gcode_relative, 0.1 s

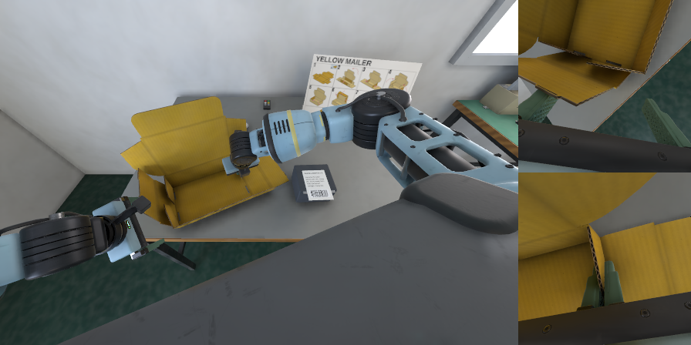R 572 -105 24, 39 1 -92, 4 -100 0, 3. L 438 180 93, 47 -19 -86, -88 -14 -45, 109. Base. Head -21 52. Camera 165 -27 539, 57 -22 -79, -36 -93 0

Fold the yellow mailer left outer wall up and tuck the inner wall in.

T1 G91 G1 X-0.1 Y0.0 Z-1.8 A0.0 B0.0 C0.0 S0.0
T2 G91 G1 X2.0 Y-9.5 Z0.9 A0.9 B-0.6 C0.4 S105.8
